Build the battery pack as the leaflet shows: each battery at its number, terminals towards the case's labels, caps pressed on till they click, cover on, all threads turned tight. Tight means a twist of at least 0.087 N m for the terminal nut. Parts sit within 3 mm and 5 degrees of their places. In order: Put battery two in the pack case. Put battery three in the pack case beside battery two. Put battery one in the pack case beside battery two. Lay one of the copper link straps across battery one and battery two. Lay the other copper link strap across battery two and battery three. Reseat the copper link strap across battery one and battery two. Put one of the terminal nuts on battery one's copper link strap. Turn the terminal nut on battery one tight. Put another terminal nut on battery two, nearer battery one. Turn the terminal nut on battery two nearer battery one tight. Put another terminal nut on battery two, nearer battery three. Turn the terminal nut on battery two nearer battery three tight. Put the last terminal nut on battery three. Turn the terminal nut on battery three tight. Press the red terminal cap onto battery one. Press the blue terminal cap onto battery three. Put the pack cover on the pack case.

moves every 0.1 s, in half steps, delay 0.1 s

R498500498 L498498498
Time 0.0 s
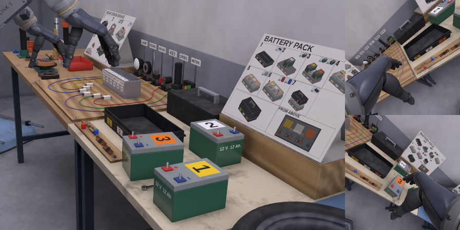C519 R452556503500600500586500551096t515488623i521606624m504606625r487607622l472604602e374553498 L402577582500600500414500449096t515512623i521394624m504394625r487393622l472396602e335578536

R498494498 L498494498
R498480498e502480502 L498480498e502482502
R498462498e502464500 L500462498e502464500
R498454498e502456500 L500452498e502456500
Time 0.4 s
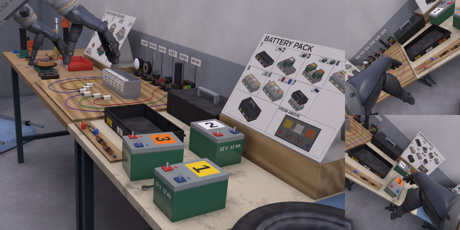C519 R452553503500600500586500551096t515488623i521606624m504606625r487607622l472604602e374552498 L402573582500600500414500449096t515512623i521394624m504394625r487393622l472396602e336577537

R499456496e502456502 L498454498e502458502
R499462496e500460500 L498462498e498460500
R500476498e497474495 L498476498e495468495
hold
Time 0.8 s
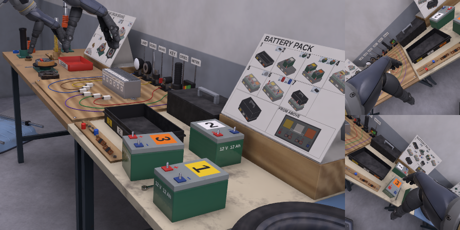C519 R452544503500600500586500551096t515488623i521606624m504606625r487607622l472604602e374542498 L402564582500600500414500449096t515512623i521394624m504394625r487393622l472396602e336568537

hold
R498498498
hold
hold
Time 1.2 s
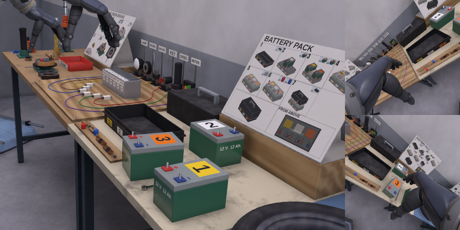C519 R452544503500600500586500551096t515488623i521606624m504606625r487607622l472604602e374541498 L402564582500600500414500449096t515512623i521394624m504394625r487393622l472396602e335566536

hold
R500496500
R503492505504502499500e508502499
R507488509507502497500e513506496
R510484514509502497500e517506497
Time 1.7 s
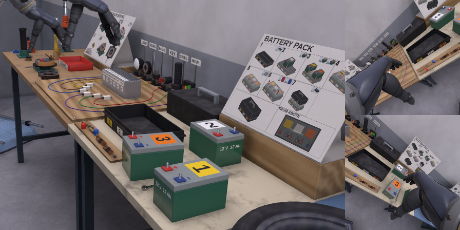C519 R453542504501600502587499550096t515488623i521606624m504606625r487607622l472604602e375541498 L402564582500600500414500449096t515512623i521394624m504394625r487393622l472396602e335566536

R513478518511504498500e523506498
R515476521511506496500e527508494
R516472527513506496500e529510495
R515470531515504496500e536510492
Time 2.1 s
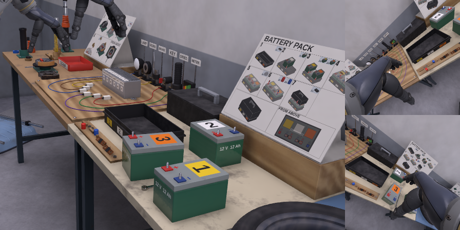C519 R456538509503600509588493547096t515488623i521606624m504606625r487607622l472604602e379543497 L402564582500600500414500449096t515512623i521394624m504394625r487393622l472396602e335566536

R515468533517504497500e541512486
R515468535516504499500e543512487
R512470536516504501500e545512485
R508474538516504503500e546514479
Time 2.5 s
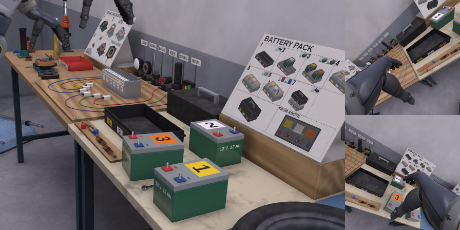C519 R460531518505598520589487543096t515488623i521606624m504606625r487607622l472604602e388545495 L402564582500600500414500449096t515512623i521394624m504394625r487393622l472396602e335566536

R506478539515504505500e547514475
R501482543515504507500e549512474
R497486544515504509500e549512472
R494488548515502509500e550508470
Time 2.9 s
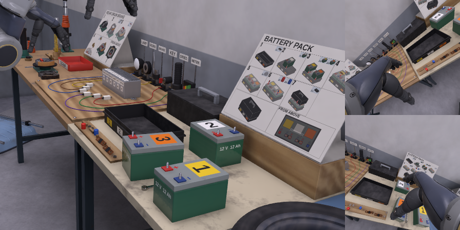C519 R461526528502595531591486538096t515488623i521606624m504606625r487607622l472604602e398548490 L402564582500600500414500449096t515512623i521394624m504394625r487393622l472396602e335566536

R492490551514502510500e550504470
R487494553516502515500e552502470
R483496552515500517500e554498468
R481500552513500518500e554494468
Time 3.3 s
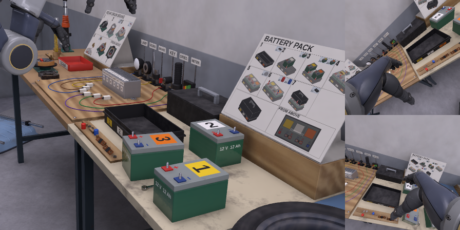C519 R458525540493591540593491536096t515488623i521606624m504606625r487607622l472604602e410549484 L402564582500600500414500449096t515512623i521394624m504394625r487393622l472396602e335566536

R478508547511502520500e552492466
R477520541508504524500e553492462
R478530533506506527500e551490460
R482542525501508531500e550488457
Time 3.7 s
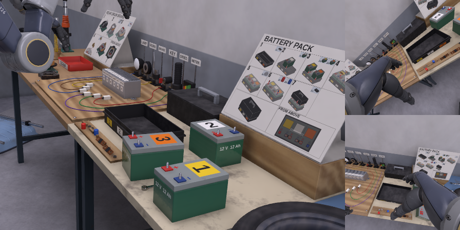C519 R453528550479586546594505534096t515488623i521606624m504606625r487607622l472604602e421547476 L402564582500600500414500449096t515512623i521394624m504394625r487393622l472396602e335566536

R485550518499512532500e548486457
R487556508495516532500e544484455
R490562498493518533500e542482452
R496566489491522533500e540480452
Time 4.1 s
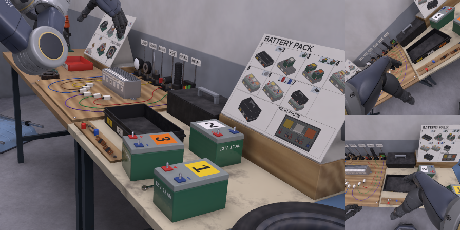C519 R449540554464581547593528523096t515488623i521606624m504606625r487607622l472604602e432544467 L402564582500600500414500449096t515512623i521394624m504394625r487393622l472396602e335566536

R501568482489526533500e538478454
R504568474489528533500e536476453
R507568467487530532500e532476453
R511566459485532530500e528476456
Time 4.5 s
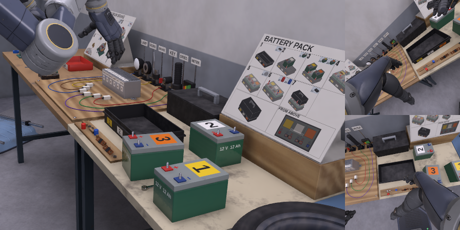C519 R450555550454574548585552502096t515488623i521606624m504606625r487607622l472604602e440540456 L402564582500600500414500449096t515512623i521394624m504394625r487393622l472396602e335566536

R513566456485534528500e523478457
R514562452486534526500e521478459
R514558450484532524500e518478462
R514554450484532522500e513480468
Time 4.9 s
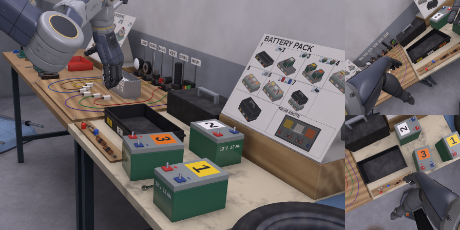C519 R453570540451570552569568474096t515488623i521606624m504606625r487607622l472604602e445535446 L402564582500600500414500449096t515512623i521394624m504394625r487393622l472396602e335566536

R514546454487530518500e511482471
R511540455488526514500e510482473
R509534459488524512500e508486479
R507526467490520511500e505490485
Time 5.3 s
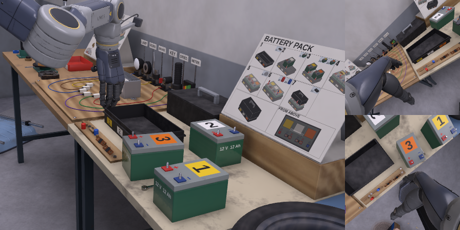C519 R456580530454569556552572453096t515488623i521606624m504606625r487607622l472604602e448531439 L402564582500600500414500449096t515512623i521394624m504394625r487393622l472396602e335566536

R504520474493514507500e504492488
R503514480495510505500e503494492
R502506488e503496496
R499502496
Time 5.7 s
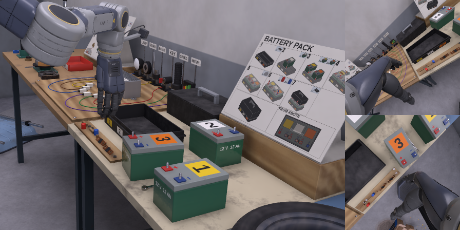C519 R458584525456569557542572445096t515488623i521606624m504606625r487607622l472604602e449530435 L402564582500600500414500449096t515512623i521394624m504394625r487393622l472396602e335566536

hold
R496498499500500500500
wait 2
L503498496498500498500
L511494494497498495500
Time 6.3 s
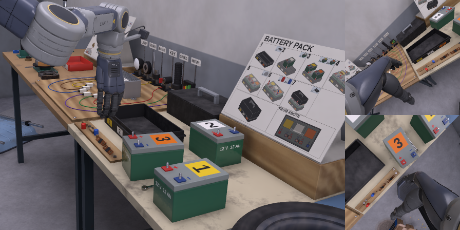C519 R458584525456569557542572445096t515488623i521606624m504606625r487607622l472604602e449529435 L402564582500600500414500449096t515512623i521394624m504394625r487393622l472396602e335566536

L520488489493496493500
L531482485490496488500
L540476478486494484500e513496522
L547472473481492483500e513496531
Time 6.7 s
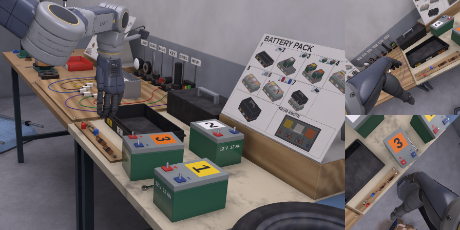C519 R458584525456569557542572445096t515488623i521606624m504606625r487607622l472604602e449529435 L410560578509599492416504446096t515512623i521394624m504394625r487393622l472396602e338566539

L552466470477492482500e519494533
R498500500 L555462462475492482500e520492538
L555462458471490481500e519490542
L552462456466490484500e519488546
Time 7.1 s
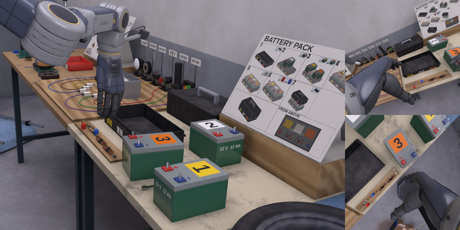C519 R458585525456569557542572445096t515488623i521606624m504606625r487607622l472604602e449529435 L421553571522595477420504441096t515512623i521394624m504394625r487393622l472396602e341564545

L548464453463490488500e518484552
R498498500 L542468452463488492500e515482557
L536476453462486498500e512478561
L528486456461482504500e508472564
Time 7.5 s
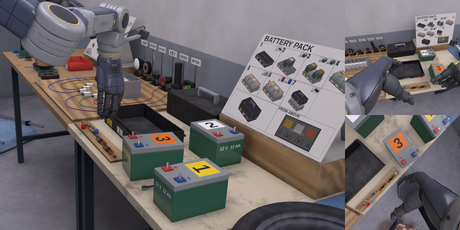C519 R458585525456569557542572445096t515488623i521606624m504606625r487607622l472604602e449530435 L432546560531583455425493434096t515512623i521394624m504394625r487393622l472396602e344561557

L519496461460480512500e501470565
L509508467461478518500e498466564
L500522474464474522500e492464563
L492534485465470527500e486462563
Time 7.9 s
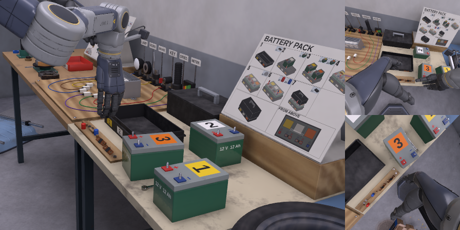C519 R458585525456569557542572445096t515488623i521606624m504606625r487607622l472604602e449529435 L436547551533569436441462429096t515512623i521394624m504394625r487393622l472396602e344553574

L485542493469466531500e484458560
L477550504472462534500e480456558
L469556513476460537500e477456553
L463558518478458537500e476458547
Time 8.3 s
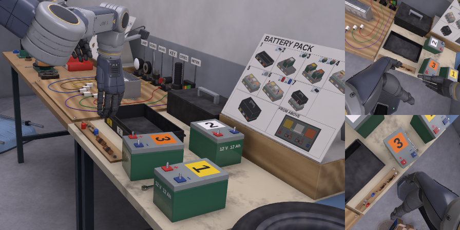C519 R458585525456569557542572445096t515488623i521606624m504606625r487607622l472604602e449529435 L433556551535563430470437428096t515512623i521394624m504394625r487393622l472396602e341546583

L458556523482456536500e477458541
L455554527486458534500e478460537
L455550529491462531500e481462531
L457544527493464527500e482466525
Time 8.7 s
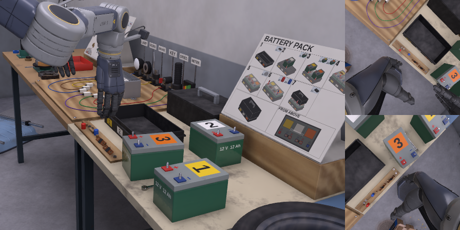C519 R458585525456569557542572445096t515488623i521606624m504606625r487607622l472604602e449530435 L424569556540564434511425434096t515512623i521394624m504394625r487393622l472396602e335537592

L462538524494468523500e485472520
L466530521497474520500e490478514
L473520516497482516500e494482511
L482512509498488510500e497488508
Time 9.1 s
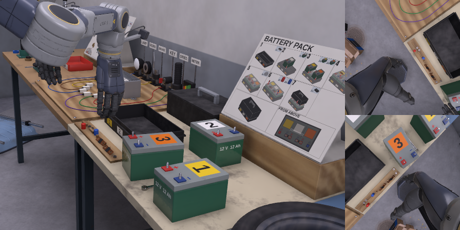C519 R458585525456569557542572445096t515488623i521606624m504606625r487607622l472604602e449530435 L416577562544568441538427443096t515512623i521394624m504394625r487393622l472396602e330531597

L489506502
hold
L498498500502500500500
hold
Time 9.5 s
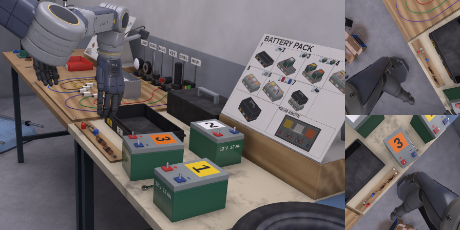C519 R458585525456569557542572445096t515488623i521606624m504606625r487607622l472604602e449530435 L414579563544569443542428445096t515512623i521394624m504394625r487393622l472396602e329530597

hold
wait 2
L499498496
hold
hold
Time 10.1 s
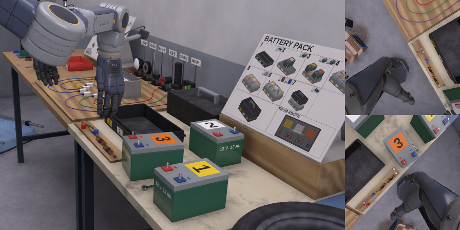C519 R458585525456569557542572445096t515488623i521606624m504606625r487607622l472604602e449530435 L415578563544570443542428445096t515512623i521394624m504394625r487393622l472396602e329530598

hold
L510502489
L526504480
L543508471
L557512461e570500491
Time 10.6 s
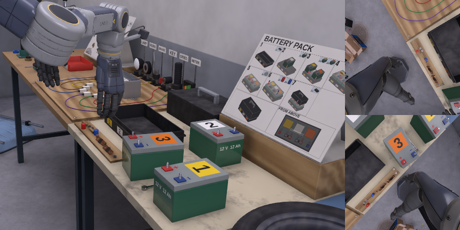C519 R458585525456569557542572445096t515488623i521606624m504606625r487607622l472604602e449530435 L417579561544570443542428445096t515512623i521394624m504394625r487393622l472396602e333530597

L567514450e583498485
L571514449500500500500e587500478
L567514452e579500475
L557510459e567498477
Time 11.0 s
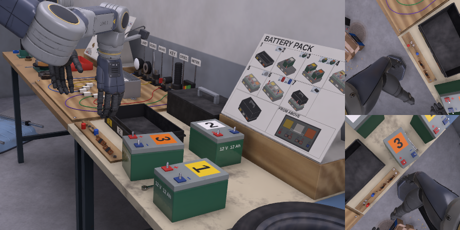C519 R458585525456569557542572445096t515488623i521606624m504606625r487607622l472604602e449529435 L432582551543570443542428445096t515512623i521394624m504394625r487393622l472396602e350531594

L539506472e548498481
L523504482e529498486
L510502491
L503500494
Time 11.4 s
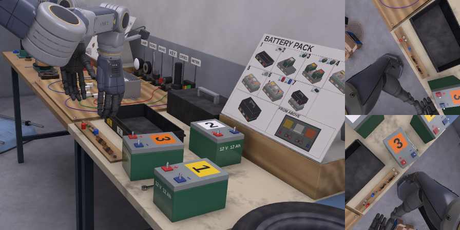C519 R458585525456569557542572445096t515490624i521606624m504606625r487607622l472604602e449529435 L442584545543570443543428445096t514511623i521394624m504394625r487393622l472396602e361530590

Rt500496499
Rt499495498 Lt502503499
Rt499494498 L498498498
Rt499493498 Lt502504499 B504499499
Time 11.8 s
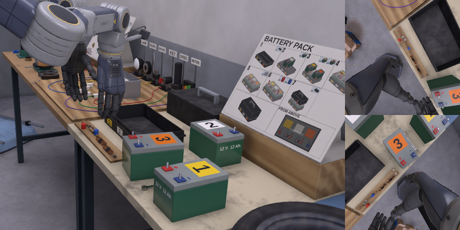C519 R458585525456569558542572445096t516491624i521606624m504606625r487607622l472604602e449529435 L442584545544569443542428445096t514510623i521394624m504394625r487393622l472396602e361530590

Rt499493498 B510498498
Rt499493498 Lt503504499 B517496497
Rt499493498 B524494495
Lt503504499 B531493493
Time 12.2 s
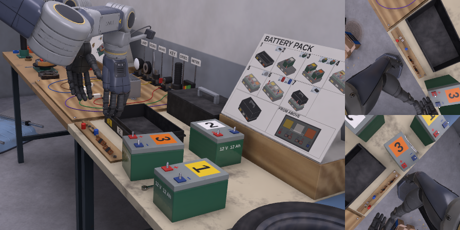C519 R463584525457569558541572445096t516489623i521606624m504606625r487607622l472604602e452529436 L447584546544569442541428445096t514512623i521394624m504394625r487393622l472396602e365530591

Rt499494498 B537491492
Rt498493498 Lt503504499 B541490492
B545489491
B549488490
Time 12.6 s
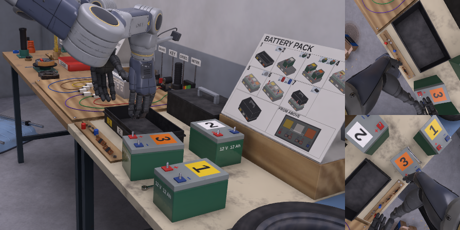C519 R482585528458569559540572444096t516488623i521606624m504606625r487607622l472604602e467529438 L466584548542569441540428444096t514512623i521394624m504394625r487393622l472396602e383530595

B551488489
Lt504502499 B553488489
Rt498494498 B554487489
B553487489
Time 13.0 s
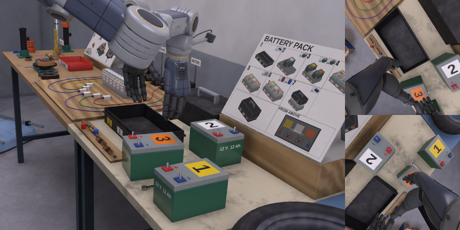C519 R506585530460569560538572442096t516488623i521606624m504606625r487607622l472604602e487529440 L491584551540569440538428442096t515513623i521394624m504394625r487393622l472396602e409530600

B551488489
Lt504502500 B549488490
Rt497493497 Lt504502499 B547489491
B543490491
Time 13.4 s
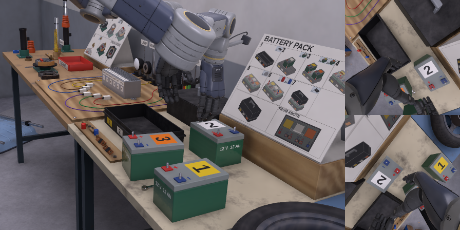C519 R530585531462569562536572441096t516488623i521606624m504606625r487607622l472604602e509529442 L516584552538569438536428441096t515512623i521394624m504394625r487393622l472396602e436530605

B537491492
Lt502501500 B531492493
Lt504500500 B526494495
Rt497493497 L495498495t501500500 B519496496
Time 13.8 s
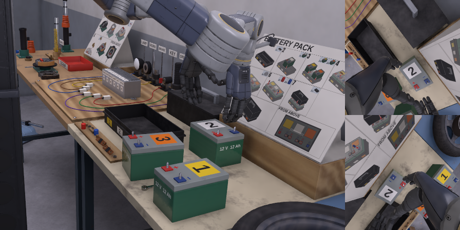C519 R548585531464569563534572440096t516488623i521606624m504606625r487607622l472604602e527529443 L534584553536569438535428440096t515512622i521394624m504394625r487393622l472396602e458530608

Rt497493497 Lt505500500 B512497497
Lt501500500
Rt497493497 Lt504500499
Lt499500499
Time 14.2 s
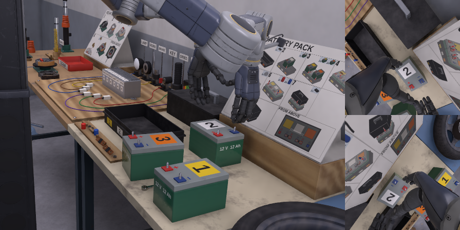C519 R551585531464569563534572440096t515488623i521606624m504606625r487607622l472604602e530529443 L538584553536569437534428440096t514511622i521394624m504394625r487393622l472396602e462530608

Lt503500499
hold
Lt505499501
Lt505498501
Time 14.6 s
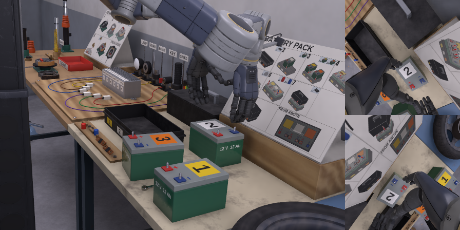C519 R551585531464569563534572440096t515487623i521606624m504606625r487607622l472604602e530529443 L537584553536569437534428440096t514511621i521394624m504394625r487393622l472396602e462530608

hold
Lt504498501
Lt505498501
Lt494501500
